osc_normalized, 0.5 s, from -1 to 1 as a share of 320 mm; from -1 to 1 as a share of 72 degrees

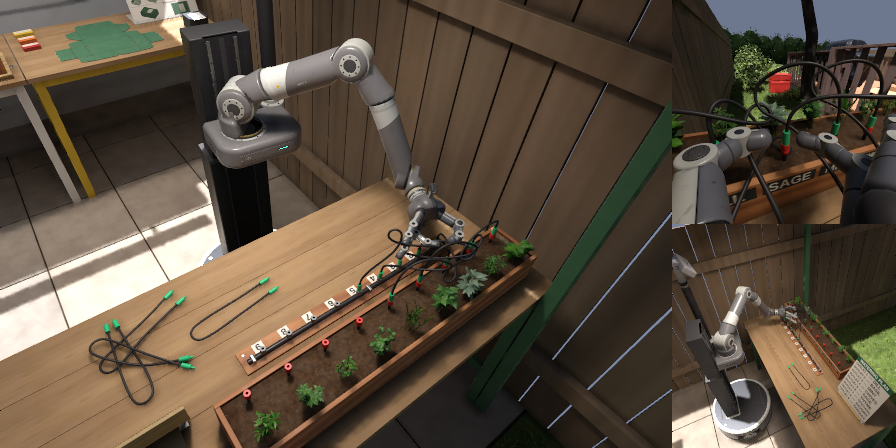R 739 310 996, 97 -24 -9, -24 -97 0, 29, tips 0 -27 158, 30 125 157, 0 25 160, -30 128 154. Base. Camera 1258 -405 1873, -59 39 -70, 52 85 4

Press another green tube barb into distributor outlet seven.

[-0.254, 0.116, 0.112, 0.062, 0.245, -0.001, 0.68, 0.000, 0.009, -0.001, 0.000, 0.000, 0.000, 0.000, 0.000, 0.000, 0.000, -0.031, 0.032, 0.000, 0.000, 0.000]
